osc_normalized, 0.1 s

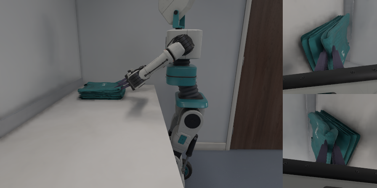R 534 -219 76, 80 38 -47, -48 -8 -88, 14. L 512 -61 76, 88 -13 -47, 48 7 88, 14. Base. Camera 120 1259 399, 15 -96 -26, -99 -15 1

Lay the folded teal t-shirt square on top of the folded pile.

[0.007, 0.001, 0.012, -0.001, -0.004, 0.000, 0.48, 0.006, 0.001, 0.010, 0.000, 0.000, 0.000, 0.46, 0.000, 0.000, 0.000]
